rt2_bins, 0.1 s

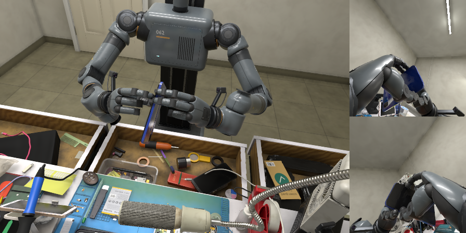R 627 22 378, -1 100 1, 72 0 69, 36, tips 15 11 119, 27 83 119, 6 44 64, -14 43 57. L 618 45 384, -2 -100 3, -70 -1 -71, 71, tips 17 -5 124, 28 -92 125, 6 -93 125, -14 -43 56. Camera 1085 138 767, -73 -9 -68, -17 98 6

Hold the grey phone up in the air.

0 128 128 128 128 128 128 255 128 128 128 128 128 128 128 128 128 128 128 128 129 131 128 128 128 128 112 128 128 128 128 128 128 128 128 128 128 128 128
